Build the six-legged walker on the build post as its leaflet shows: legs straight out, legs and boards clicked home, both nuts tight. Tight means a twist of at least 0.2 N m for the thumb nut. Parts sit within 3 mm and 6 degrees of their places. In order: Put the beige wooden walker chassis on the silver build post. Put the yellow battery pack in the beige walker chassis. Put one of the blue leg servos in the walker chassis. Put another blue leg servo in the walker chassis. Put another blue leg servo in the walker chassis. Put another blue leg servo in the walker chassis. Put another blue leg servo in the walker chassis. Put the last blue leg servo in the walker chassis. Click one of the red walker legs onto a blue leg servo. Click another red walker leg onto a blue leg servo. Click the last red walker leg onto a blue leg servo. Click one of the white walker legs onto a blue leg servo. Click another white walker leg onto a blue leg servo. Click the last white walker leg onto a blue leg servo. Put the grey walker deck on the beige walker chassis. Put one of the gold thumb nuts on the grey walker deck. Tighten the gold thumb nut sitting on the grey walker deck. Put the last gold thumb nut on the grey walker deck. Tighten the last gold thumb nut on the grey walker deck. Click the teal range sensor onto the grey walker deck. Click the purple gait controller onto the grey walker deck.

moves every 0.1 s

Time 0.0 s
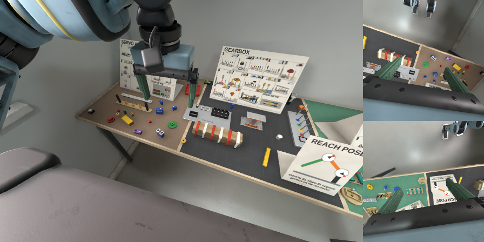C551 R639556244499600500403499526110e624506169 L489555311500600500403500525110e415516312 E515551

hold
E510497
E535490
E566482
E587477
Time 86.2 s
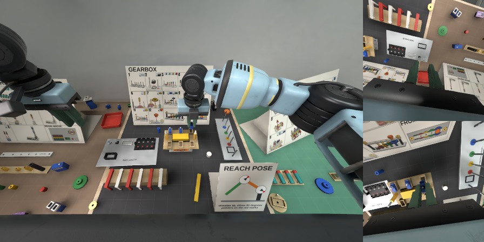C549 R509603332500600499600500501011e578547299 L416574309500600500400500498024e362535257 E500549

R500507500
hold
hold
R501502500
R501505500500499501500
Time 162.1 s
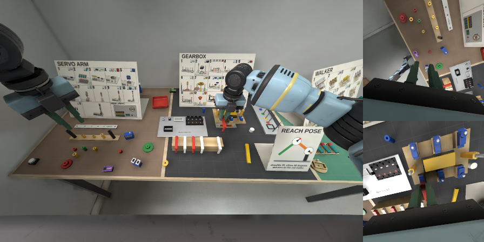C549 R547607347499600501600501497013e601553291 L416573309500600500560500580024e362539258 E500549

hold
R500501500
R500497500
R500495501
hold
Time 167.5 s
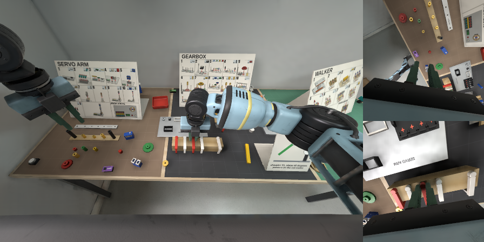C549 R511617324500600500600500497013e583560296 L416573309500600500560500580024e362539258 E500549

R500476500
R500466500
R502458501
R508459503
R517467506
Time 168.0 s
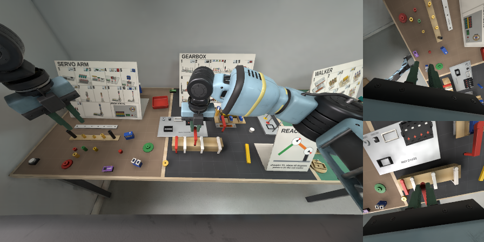C549 R513599325500600500600500497013e585552297 L416573309500600500560500580024e362539258 E500549

R527477510e520485495
R538486514e527489491
R544491517e530494488
R546493517e529496487
R546494517e527496487
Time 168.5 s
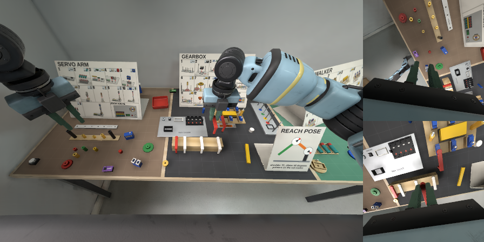C549 R531591332500600500600500497013e598547292 L416574309500600500560500580024e362540258 E500549

R546494517
R547494518500499500500
R547493518
R545495516
R543498516
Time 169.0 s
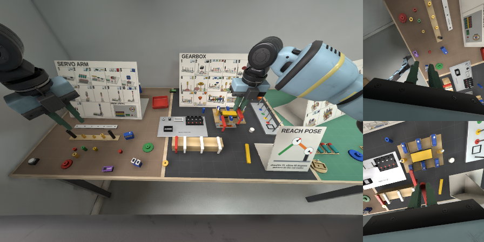C549 R559587342499600500600501498013e610545285 L416573309500600500560500580024e362539258 E500549

R536507513
R525518509
R515527505e506508494
R506532502e503509497
R501527501
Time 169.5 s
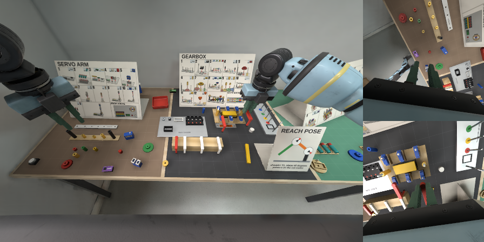C549 R571597347499600500600501498013e614548282 L416573309500600500560500580024e362539258 E500549

R500518500
R500508500
R500504499
hold
R500500500
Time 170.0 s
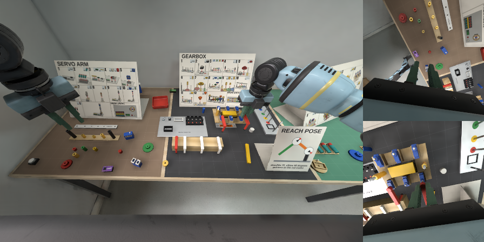C549 R571602346499600500600501498013e614550282 L416573309500600500560500580024e362539258 E500549

hold
hold
R499502501
R499504501
R499507501500501500500
R499509500
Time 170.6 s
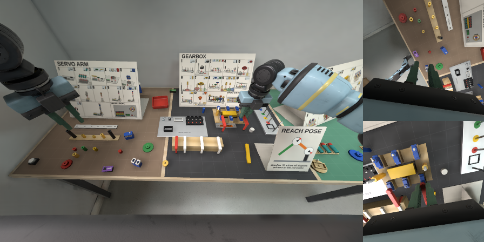C549 R571604347499600500600501497013e614551282 L416573309500600500560500580024e362539258 E500549

R500509500
R500507500
R500505500
R500504500
hold
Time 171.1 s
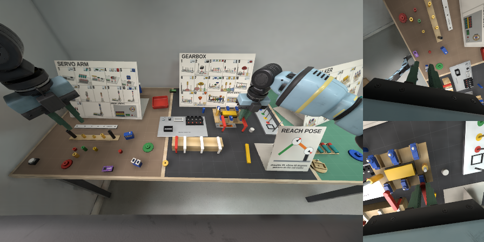C549 R571607347499600500600501497013e613553282 L416573309500600500560500580024e362539258 E500549

R500502500
R500499500
R500495500
hold
hold
hold
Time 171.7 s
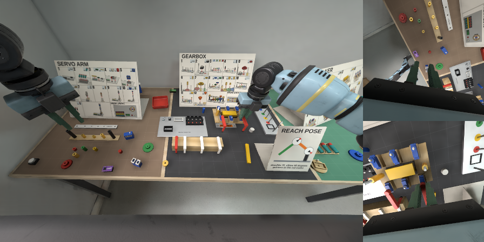C549 R571606347499600500600501497013e614552282 L416573309500600500560500580024e362539258 E500549

R500501500
R500503500
R500503500
hold
hold
R500500500500500500514
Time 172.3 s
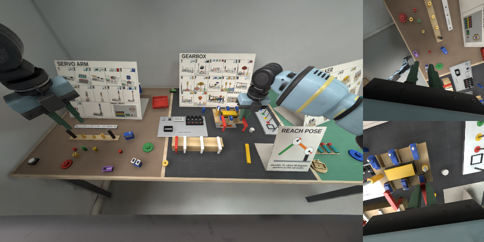C549 R571607347499600500600501497013e614553282 L416573309500600500560500580024e362539258 E500549

R500500500500500500511
hold
hold
hold
R500496500
R499491500
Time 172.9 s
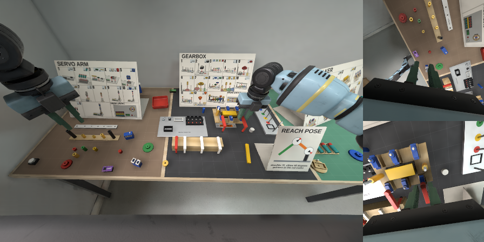C549 R571606347499600500600501497024e613552282 L416573309500600500560500580024e362539258 E500549

R496483499
R491478498
R480481495
R468489491
R458497489500499500500e485497511
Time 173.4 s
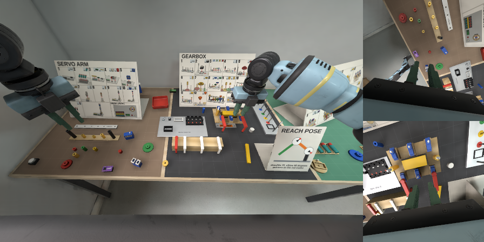C549 R562597344499600500600501497024e611550285 L416573309500600500560500580024e362539258 E500549

R453502488
R451505486
R450506486
R450505486500499500500
R451505486
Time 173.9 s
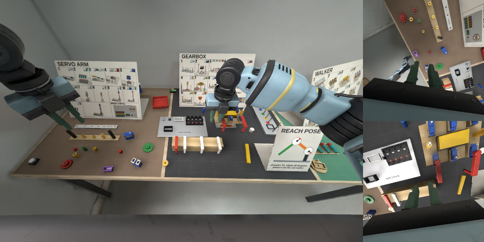C549 R535600337500600500600500498024e598552292 L416573309500600500560500580024e362539258 E500549

R451505486e469501513
R451505486
R451505487500499500500
R451506487
R452507487
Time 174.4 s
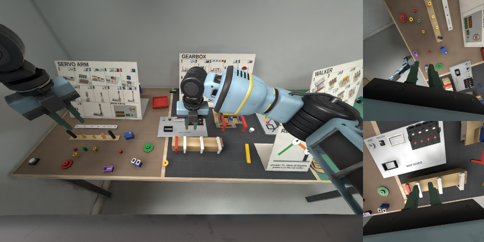C549 R508603329500600500600500499024e579554299 L416574309500600500560500580024e362539258 E500549

R455509487
R465513490
R477516493e480505501
R488515496500499500500
R496511499
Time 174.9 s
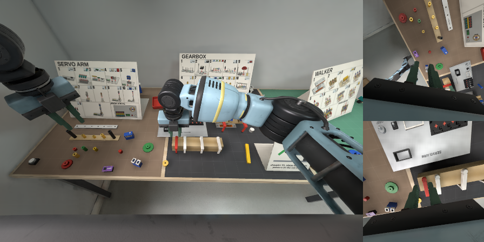C549 R492610325501600500600499500024e564557300 L416573309500600500560500580024e362539258 E500549

R499507500
hold
hold
hold
R502503500500501501500
R503507500500502501500
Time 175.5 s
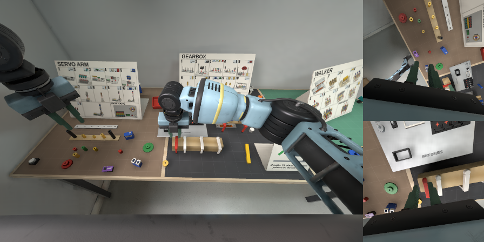C549 R492612324500600500600500499024e565558300 L416573309500600500560500580024e362539258 E500549

R503511501500502500500
R503513501501502500500
R502512500
R501508500
hold
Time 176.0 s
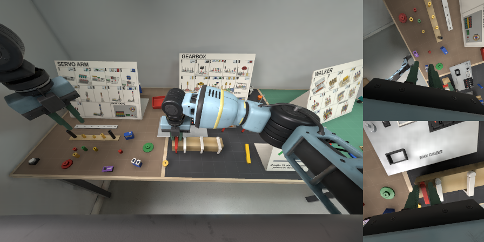C549 R493618325499600501600501497024e566561299 L416573309500600500560500580024e362539258 E500549

R500501500
hold
hold
R500500500499500500482
hold
hold
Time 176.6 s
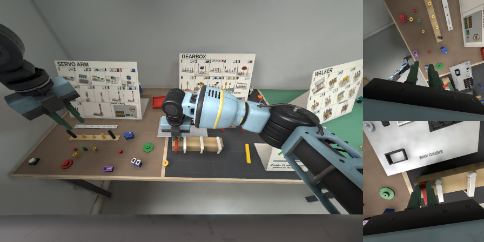C549 R493618325499600500600501497013e566561299 L416573309500600500560500580024e362539258 E500549

hold
R500499500
R500496500
R500491500
R500480500
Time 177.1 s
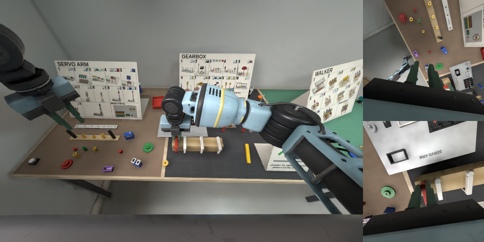C549 R493616325499600500600501497013e566560299 L416573309500600500560500580024e362539258 E500549

R500469500
R501461500500502500500
R502458502500504500500
R507464506500510500500e503478503
R514474509500519500500
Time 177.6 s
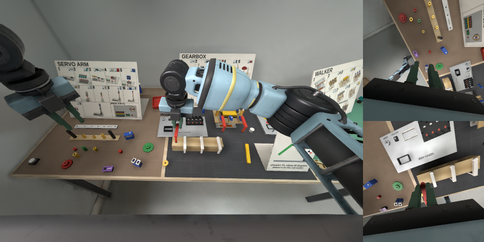C549 R495595326500600501599501485013e567550301 L416573309500600500560500580024e362539258 E500549

R521485514500528500500
R525492517500533500500
R527496519500536500500
R528497519500537500500
R528497518500537500500
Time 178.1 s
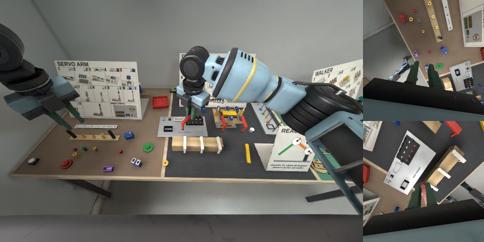C549 R508591335500600500574500433013e576549300 L416573309500600500560500580024e362539258 E500549

R528497518500537500500e514495498
R528497519500537499500
R527496519500537500500
R527497518500537500500
R528497518500537500500
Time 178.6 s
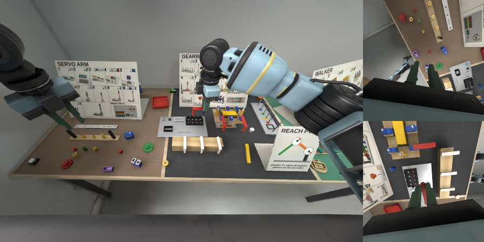C549 R523589345500600500511500401013e583548298 L416573309500600500560500580024e362539258 E500549

R528497518501537500500
R528497519501537500500
R528497519500537500500e506495499
R527496518500537500500e505493499
R527496518500537500500
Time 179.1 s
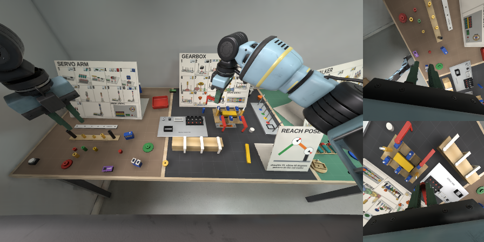C549 R540587357500600499437499422013e587546297 L416573309500600500560500580024e362540258 E500549

R528496519501537500500
R527497519501536500500
R527497518500536500500
R526499517500536499500
R524502516501533499500
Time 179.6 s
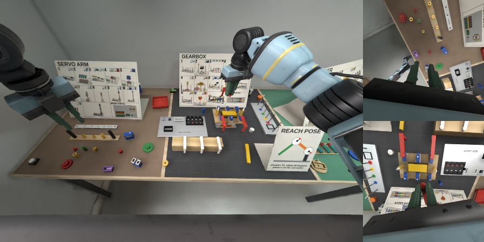C549 R555586367500600499402500481013e586545298 L416573309500600500560500580024e362539258 E500549

R519512513501525500500
R513523509500517500500
R507531505500509500500e499511500
R502531502e502512499
R501524500e502511498
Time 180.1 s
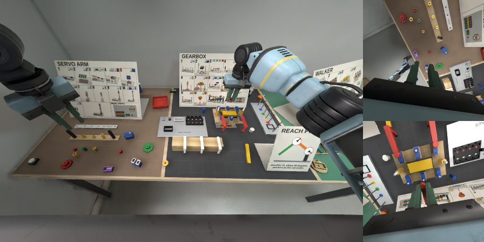C549 R560600370499600499400499503013e585549298 L416573309500600500560500580024e362539258 E500549

R500513499
R500505499
hold
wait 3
R499500501
hold
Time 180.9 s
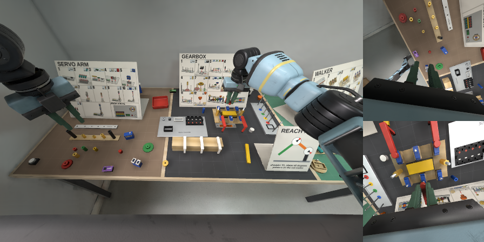C549 R559602370499600500400499503013e585551297 L416573309500600500560500580024e362539258 E500549

hold
hold
R500502500
R500505501
R500508501
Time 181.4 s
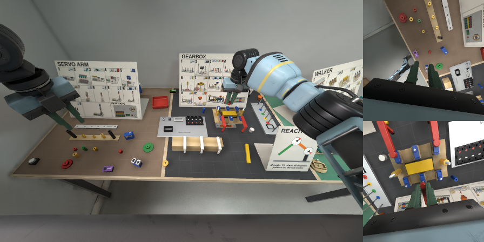C549 R559603370499600500400499503013e584551298 L416573309500600500560500580024e362539258 E500549

R500509501
R500509501
R500508500
R500506500
R500504500
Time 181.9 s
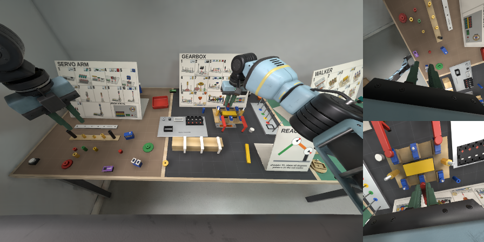C549 R559607371499600500400499503013e583553298 L416573309500600500560500580024e362539258 E500549

hold
hold
R500499500
R500496500
R500495500
hold
